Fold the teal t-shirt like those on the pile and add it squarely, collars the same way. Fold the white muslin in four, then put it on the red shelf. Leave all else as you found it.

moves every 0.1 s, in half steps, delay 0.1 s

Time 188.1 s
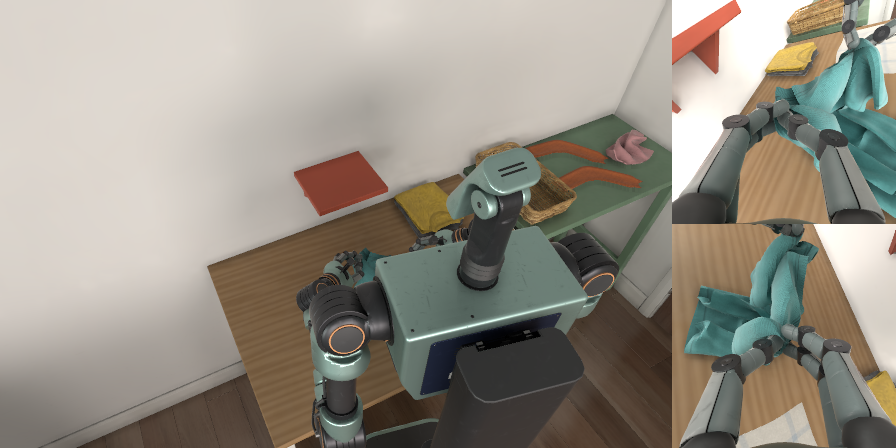C548 R549779471429568516486463592000t500491645i512505646m488505647e604767389 L506776468548539579567542438000t500501644i512498647m488487645e494765345

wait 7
R500508496 L500506494
R500518490502500502500 L500514488
R498530484 L503524480502500502500
R501540478502498502500 L503532472
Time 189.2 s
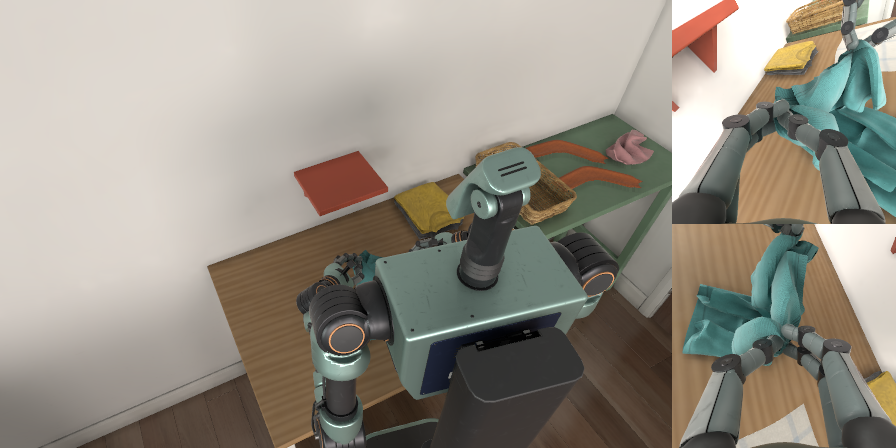C548 R548781470428567517486463592000t500491645i512505646m488505647e605767387 L506778466548539579567542439000t500501644i512498647m488487645e494765343

R501544474504498504500 L503538468502502500500
R501546470506500504500 L503544462504502502500
R501544468506500504500 L503542460506500502500
R501540464506500504500 L503542458
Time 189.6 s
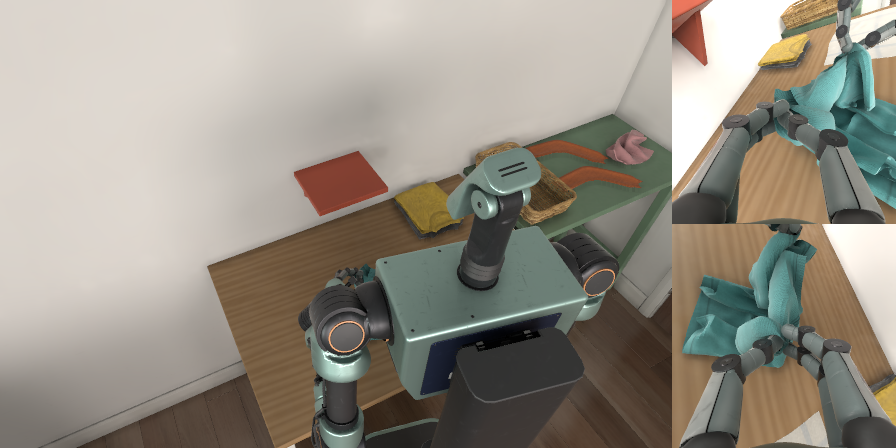C548 R548791465426565518487460591000t500491645i512505646m488505647e606766378 L507787459548538579566544439000t500501644i512498647m488487645e494762336

R503536462506500506500 L503540458506500500500
R503532462506500506500 L503540456506500502500
R505530460508500506500 L503538454506500502500
R505528456508500506500 L503538454508500502500
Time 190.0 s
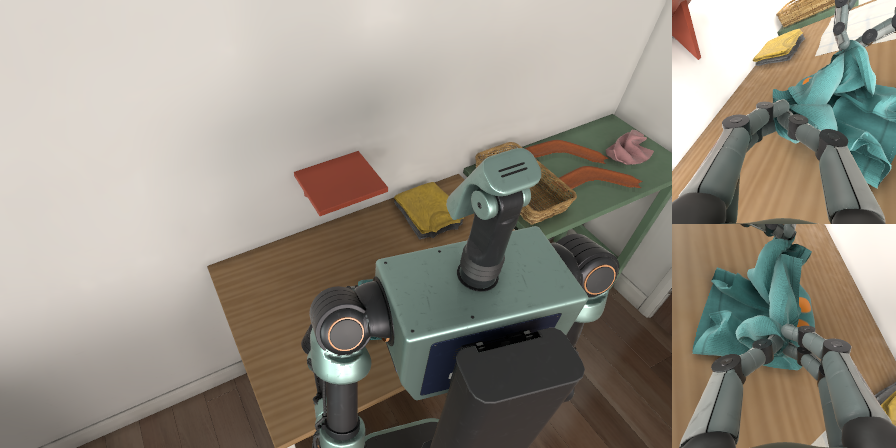C548 R549799457424561521488455589000t500491645i512505646m488505647e608764368 L507795450548535581565547441000t500501644i512498647m488487645e494759328

R505526452508500506500 L503538452508500502500
R505524450510500506500 L503536452508500502500
R505520452510500506500 L503530458508500502500
R505518454508502504500 L501526462508500502500
